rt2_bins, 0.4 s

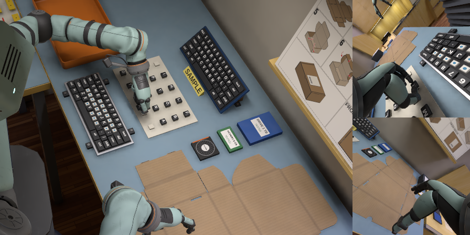R 446 -260 202, 0 0 -100, 100 0 0, 81, tips 13 -10 103, 18 89 104, 3 90 105. L 502 215 28, 1 0 -100, -18 98 0, 6, tips 15 -25 91, 15 -50 92, 5 -36 58. Base. Camera 238 -795 1393, 21 56 -80, 96 -26 7

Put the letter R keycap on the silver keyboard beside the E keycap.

0 128 128 128 128 128 128 0 128 128 128 128 128 128 128 128 128 74 158 133 128 128 128 248 128 128 128 128 128 128 128 128 128 128 128 128
